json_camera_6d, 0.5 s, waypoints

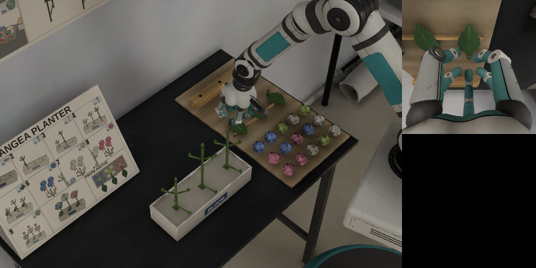R 96 -68 2001, -16 51 84, -97 -23 -5, 32, tips 0 -40 150, 26 -9 146, 14 20 147, -5 7 141, -23 -8 147. Base. Camera 1545, 0 -65 -76
{"arm": {"position": [0.096, -0.068, 2.001], "rotation": [-0.166, 0.828, -0.535, -0.973, -0.225, -0.046], "gripper": 0.032, "thumb": [0.000, -0.040, 0.150], "index": [0.026, -0.009, 0.146], "middle": [0.014, 0.020, 0.147], "ring": [-0.005, 0.007, 0.141], "little": [-0.023, -0.008, 0.147]}, "base": [0.000, 0.000, 0.000]}

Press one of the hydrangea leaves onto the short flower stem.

{"arm": {"position": [0.096, -0.067, 2.002], "rotation": [-0.167, 0.828, -0.535, -0.973, -0.226, -0.046], "gripper": 0.065, "thumb": [0.000, -0.089, 0.144], "index": [0.027, -0.009, 0.146], "middle": [0.014, 0.020, 0.147], "ring": [0.008, -0.011, 0.123], "little": [-0.023, -0.008, 0.147]}, "base": [0.000, 0.000, 0.000]}
